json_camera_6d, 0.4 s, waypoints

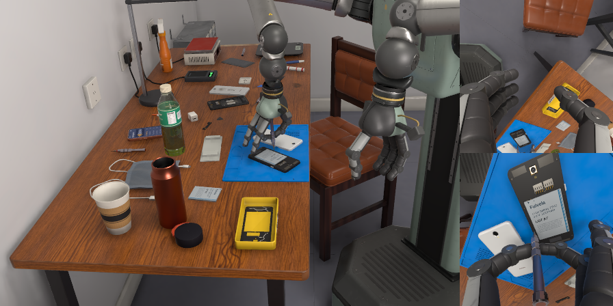R 129 -46 1499, 4 83 55, -87 31 -40, 5, tips 0 -13 129, 23 81 144, 0 10 131, -23 81 144. L 289 34 1012, -8 90 42, -91 10 -40, 52, tips 0 36 145, 23 -34 146, 0 -34 146, -23 -34 146. Base. Camera 770, -8 -87 -49
{"right": {"position": [0.129, -0.046, 1.499], "rotation": [0.499, 0.463, -0.732, -0.865, 0.308, -0.395], "gripper": 0.005, "thumb": [0.000, -0.013, 0.129], "index": [0.023, 0.081, 0.144], "middle": [0.000, 0.010, 0.131], "ring": [-0.023, 0.081, 0.144]}, "left": {"position": [0.289, 0.034, 1.012], "rotation": [0.405, 0.418, -0.813, -0.911, 0.103, -0.400], "gripper": 0.052, "thumb": [0.000, 0.036, 0.145], "index": [0.023, -0.034, 0.146], "middle": [0.000, -0.034, 0.146], "ring": [-0.023, -0.034, 0.146]}, "base": [0.000, 0.000, 0.000]}

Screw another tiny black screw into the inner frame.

{"right": {"position": [0.128, -0.045, 1.500], "rotation": [0.477, 0.471, -0.742, -0.878, 0.298, -0.375], "gripper": 0.000, "thumb": [0.000, 0.009, 0.112], "index": [0.023, 0.082, 0.144], "middle": [0.000, -0.024, 0.098], "ring": [-0.023, 0.082, 0.144]}, "left": {"position": [0.289, 0.034, 1.012], "rotation": [0.405, 0.419, -0.813, -0.911, 0.103, -0.400], "gripper": 0.052, "thumb": [0.000, 0.036, 0.145], "index": [0.023, -0.034, 0.146], "middle": [0.000, -0.034, 0.147], "ring": [-0.023, -0.034, 0.147]}, "base": [0.000, 0.000, 0.000]}
